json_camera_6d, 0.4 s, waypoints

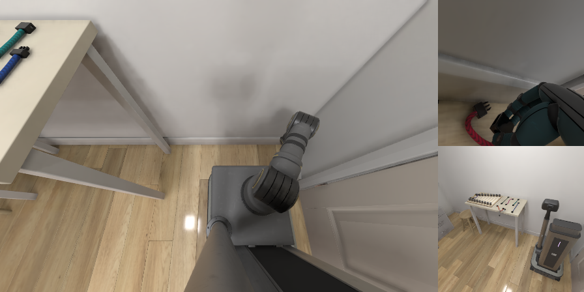R 455 92 986, -9 33 94, 73 66 -16, 21, tips 13 21 104, 17 55 105, 3 54 105. Base. Head 0 66. Camera 1014, 0 -41 -91
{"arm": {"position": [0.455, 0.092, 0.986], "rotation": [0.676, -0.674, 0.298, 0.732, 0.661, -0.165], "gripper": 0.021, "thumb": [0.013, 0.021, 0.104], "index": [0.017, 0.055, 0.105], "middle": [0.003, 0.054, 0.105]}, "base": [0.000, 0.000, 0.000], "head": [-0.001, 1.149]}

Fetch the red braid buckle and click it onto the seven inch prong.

{"arm": {"position": [0.442, 0.017, 0.841], "rotation": [0.503, -0.789, 0.354, 0.864, 0.464, -0.195], "gripper": 0.006, "thumb": [0.015, 0.041, 0.098], "index": [0.017, 0.042, 0.102], "middle": [0.003, 0.047, 0.103]}, "base": [0.000, 0.000, 0.000], "head": [-0.001, 1.148]}
